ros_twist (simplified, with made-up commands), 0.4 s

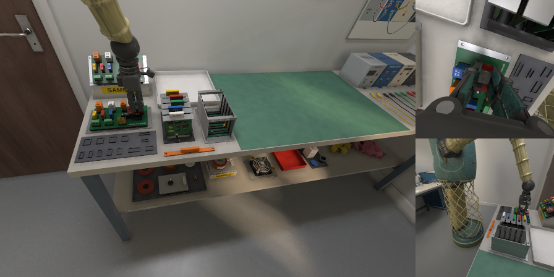R 790 -231 78, -1 0 -100, -99 -13 1, 23. Base. Camera 112 -412 580, 69 -13 -71, -9 -99 9

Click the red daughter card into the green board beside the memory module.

twist: {linear: {x: -0.001, y: -0.001, z: -0.036}, angular: {x: 0.00, y: 0.00, z: 0.00}}
gripper: {position: 0.013}
cmd_vel: {linear: {x: 0.000, y: 0.000}, angular: {z: 0.000}}
